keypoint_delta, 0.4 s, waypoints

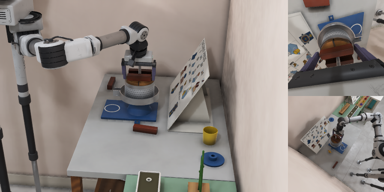R -9 772 1632, 3 97 25, -100 0 9, 110. Base. Camera 961, 1 47 88, 100 -2 0

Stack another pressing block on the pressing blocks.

R499480501499500501499500499
